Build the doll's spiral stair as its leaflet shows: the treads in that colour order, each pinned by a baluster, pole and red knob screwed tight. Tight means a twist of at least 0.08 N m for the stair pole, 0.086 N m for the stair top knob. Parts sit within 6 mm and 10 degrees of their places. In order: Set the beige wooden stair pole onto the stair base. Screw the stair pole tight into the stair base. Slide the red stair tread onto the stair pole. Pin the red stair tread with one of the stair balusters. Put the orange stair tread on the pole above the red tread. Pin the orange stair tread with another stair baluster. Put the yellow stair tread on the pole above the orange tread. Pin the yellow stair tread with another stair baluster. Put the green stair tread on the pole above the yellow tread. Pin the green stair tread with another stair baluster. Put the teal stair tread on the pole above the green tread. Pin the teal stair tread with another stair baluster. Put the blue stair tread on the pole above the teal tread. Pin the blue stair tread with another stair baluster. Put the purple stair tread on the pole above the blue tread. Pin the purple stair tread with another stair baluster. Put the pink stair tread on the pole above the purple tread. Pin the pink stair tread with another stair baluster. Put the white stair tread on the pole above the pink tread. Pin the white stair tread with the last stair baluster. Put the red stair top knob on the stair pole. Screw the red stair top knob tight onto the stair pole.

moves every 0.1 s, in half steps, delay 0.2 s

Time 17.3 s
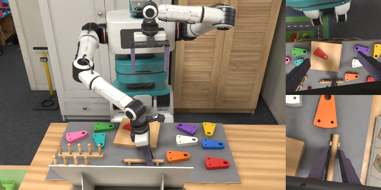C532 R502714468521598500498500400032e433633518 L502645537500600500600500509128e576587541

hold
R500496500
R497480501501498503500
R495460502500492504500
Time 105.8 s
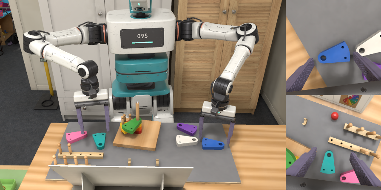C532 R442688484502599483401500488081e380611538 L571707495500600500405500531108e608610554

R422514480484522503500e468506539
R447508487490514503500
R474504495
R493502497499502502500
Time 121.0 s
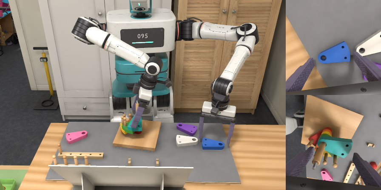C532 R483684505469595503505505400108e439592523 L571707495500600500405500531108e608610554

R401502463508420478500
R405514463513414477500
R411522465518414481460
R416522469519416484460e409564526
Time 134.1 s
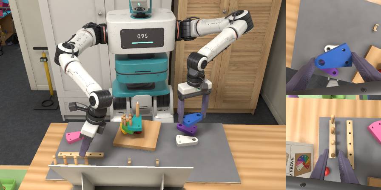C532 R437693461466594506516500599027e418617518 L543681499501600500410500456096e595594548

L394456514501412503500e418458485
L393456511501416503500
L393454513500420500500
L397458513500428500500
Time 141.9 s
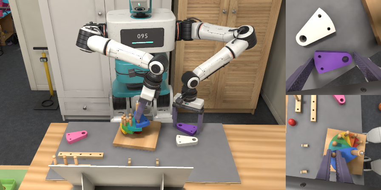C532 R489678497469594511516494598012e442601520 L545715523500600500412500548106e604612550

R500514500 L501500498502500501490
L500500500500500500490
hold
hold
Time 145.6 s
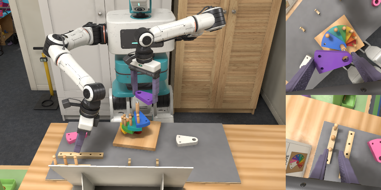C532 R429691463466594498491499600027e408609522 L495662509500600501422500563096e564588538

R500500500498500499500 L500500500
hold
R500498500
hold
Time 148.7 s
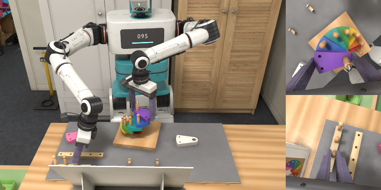C532 R427704461466594497490500600012e408616521 L494683508503600505423499564096e559599532

L498500499500500500512
hold
hold
hold
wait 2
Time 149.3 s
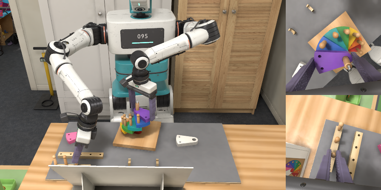C532 R427704461466594497490500600012e408616521 L494683508503600506423499564101e559599532

R498498499
R498484499
R502468501 L502498501
R509452505 L506484507
R517442511 L514468514498498499500
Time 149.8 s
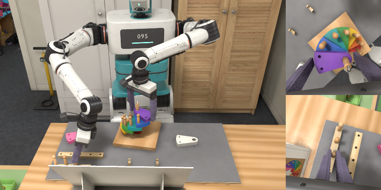C532 R427702461466594497490500600012e408615521 L494683508503600505423499564108e559599532

R540434524 L528448521497492503500
R565428537 L541438526494486504500e561452531
R581428545 L561452519492482505500e575458539
R586434549 L574478506489478507500
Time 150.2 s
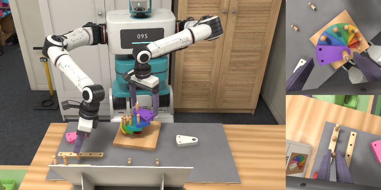C532 R431690464466594497490500600012e407609522 L497676511502600504422499562108e564594535

R586438549e542460501 L587512490486472508500
R587436547 L592538477484468509500
R588436550 L594554471482466508500
R588438550 L594560467481464506500
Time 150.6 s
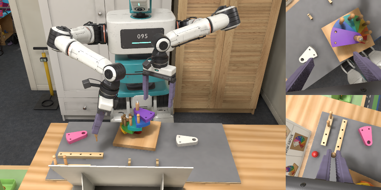C532 R450675474466594496490500600012e415599522 L513671512497600494412500548108e583588544

R588438550 L592560464480464503500
R588438550e565462514 L594558467480468503500
R588440550e574452523 L590556470482472502500
R589444548e576460526 L583550473485476501500
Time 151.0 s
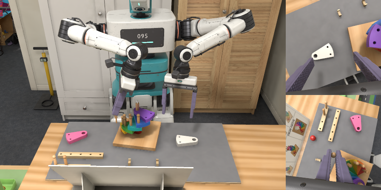C532 R470661485466594497490500600012e427592523 L534684505495598479403500522108e600595552

R578470544 L562538478489484500500e534544523
R565502537 L542526486494490500500
R546538526 L522512491
R527566514
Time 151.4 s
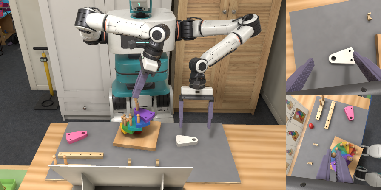C532 R489650496465594497490500600012e443584528 L551695499498594467400499505108e611603559

R511566506
R504550501
R500526500
R498508499
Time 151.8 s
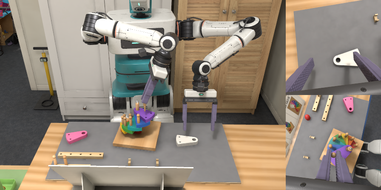C532 R496661500465594497490499600012e449590526 L554696498499594466400500503108e612605561

hold
hold
hold
R501504498503500499500
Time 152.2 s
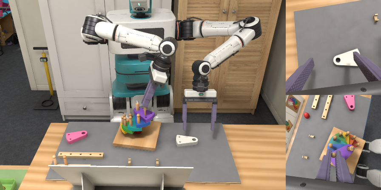C532 R496664500466594497490500600012e448591526 L554696498499594466400500503108e612605561

R501508498507500498500
R501510496510500497500
R501510496510500497500
R501510498508500496500
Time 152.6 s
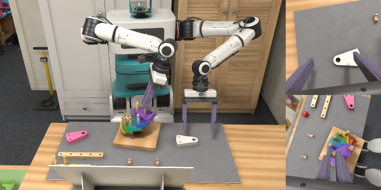C532 R496666500467594501490496599012e448592525 L554696498499594466400500503108e612605561

R500510500
R500510500
R500512500
R500512500
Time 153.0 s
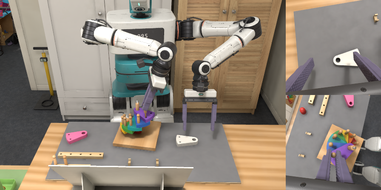C532 R496668499469595505490492599012e448595524 L554696498499594466400500503108e612605561

R500512500
R500512500
R500510500
R500510500
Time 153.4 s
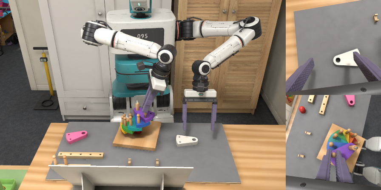C532 R496670499469595505490492599012e448596523 L554696498499594466400500503108e612605561

R499510502
R501512503
R502512501
R500514500502500501500
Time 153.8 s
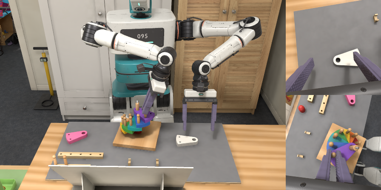C532 R496673499469595504490492599012e448597523 L554696498499594466400500503108e612605561

R500516500 L500502500
R500500500500500500500
R498500499 L501500498
hold
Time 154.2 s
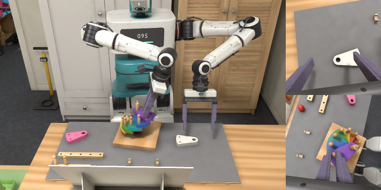C532 R496673499468595505490492599012e449598523 L554696498499594466400500503108e612605561

hold
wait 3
R498504499
hold
R498506499
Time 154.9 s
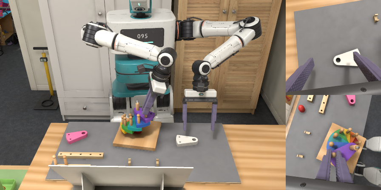C532 R496673499468595505490492599012e448597523 L554696498499594466400500503108e612605561

R498508499
R500510500
R501512503
R501512503
hold
R500512500
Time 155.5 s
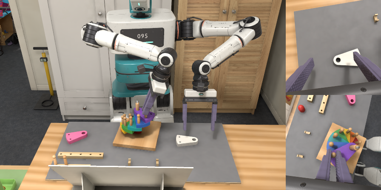C532 R496673499468595504490492599012e448598523 L554696498499594466400500503108e612605561

R498512499
hold
hold
R498502499
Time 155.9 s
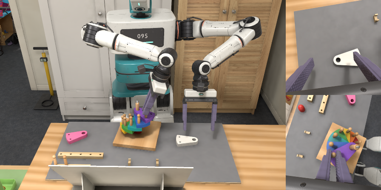C532 R496673499468595504490492599012e449598523 L554696498499594466400500503108e612605561

R498490499
R498476499
R500466500
R499468502
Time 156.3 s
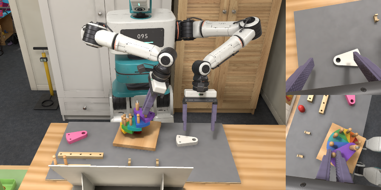C532 R496672499468595505490492599012e448597523 L554696498499594466400500503108e612605561

R500476500
R500486500
hold
hold
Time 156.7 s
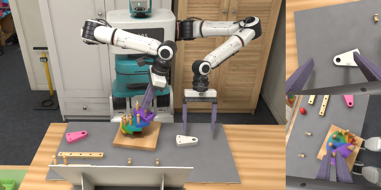C532 R496666499468595505490492599012e448595524 L554696498499594466400500503108e612605561

hold
R501504498
R499508497501498503500
R499510497500498506500
R501510498500500506500
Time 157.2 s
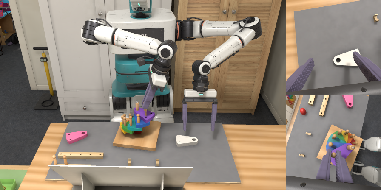C532 R496666499468595505490492599012e448594524 L554696498499594466400500503108e612605561

R502510501
R502512501499500502500
R500512500
R500512500
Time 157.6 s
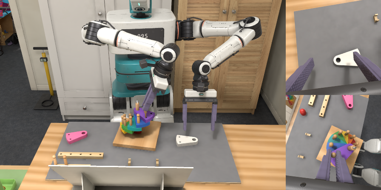C532 R496668499465593505490491599012e451596524 L554696498499594466400500503108e612605561

R500510500
R499510502
R499512502
R500512500
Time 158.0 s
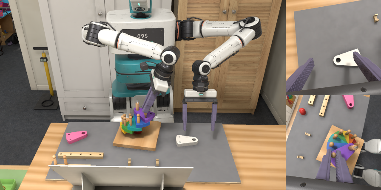C532 R496671499464593505490491599012e451597524 L554696498499594466400500503108e612605561

R500510500
R500510500
R499512502
R499514502
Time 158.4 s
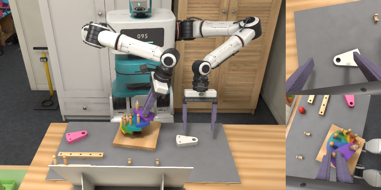C532 R496673499464593505490491599012e451598523 L554696498499594466400500503108e612605561

R500510500
hold
hold
R500500500
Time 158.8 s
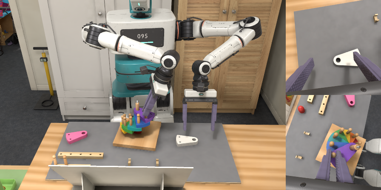C532 R496675500464593504490491599012e451599523 L554696498499594466400500503108e612605561

hold
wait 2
R501502498500500500515
hold
hold
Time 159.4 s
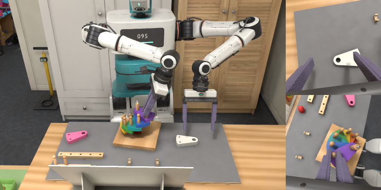C532 R496675500464593505490491599012e451599523 L554696498499594466400500503108e612605561

hold
R500500500
hold
hold
R494490500
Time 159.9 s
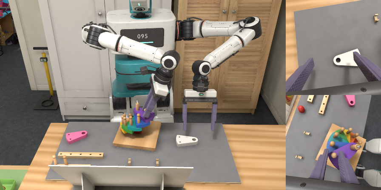C532 R496675499464593505490491599027e451599523 L554696498499594466400500503108e612605561

R484474498500502500500
R466452500499510497500
R446434501500520494500
R424446504499528491500
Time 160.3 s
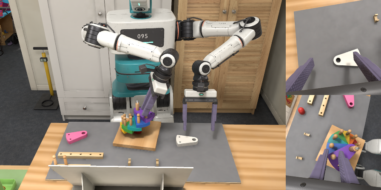C532 R495672499464593505490491599027e450598523 L554696498499594466400500503108e612605561

R405480509497536490500
R397520513496544488500
R396550515496550488540
R398566517494554487540e371520525
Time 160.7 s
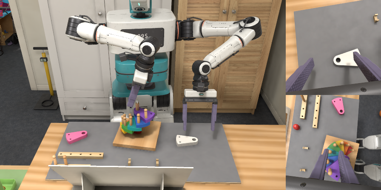C532 R479662500472596509510494599027e429591524 L554696498499594466400500503108e612605561

R401570519492554486540e375520539
R402568517490554488540e380530547
R399568514489554489540e385538557
R399570514488552491540
